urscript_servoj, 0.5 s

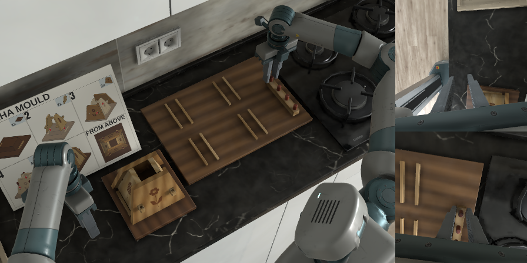R joints 99 59 -93 88 -86 94 -141, 628 -455 51, 0 0 -100, -17 -99 0, 26. L joints -43 133 53 100 129 -97 -48, 508 330 207, -24 1 -97, 97 0 -24, 33. Torso joints 640. Base. Camera -41 471 1430, 40 -36 -84, -66 -75 1
servoj([1.7219, 1.0319, -1.6272, 1.5422, -1.4962, 1.6445, -2.4594]) # right
rq_move(204) # right
servoj([-0.7428, 2.3262, 0.9252, 1.7487, 2.2517, -1.6855, -0.8354]) # left
rq_move(190) # left
set_torso([0.640])
set_base([0.000, 0.000, 0.0000])

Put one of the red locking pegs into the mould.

servoj([1.7198, 1.0331, -1.6271, 1.5447, -1.4980, 1.6415, -2.4583]) # right
rq_move(255) # right
set_base([0.000, 0.000, -0.0001])
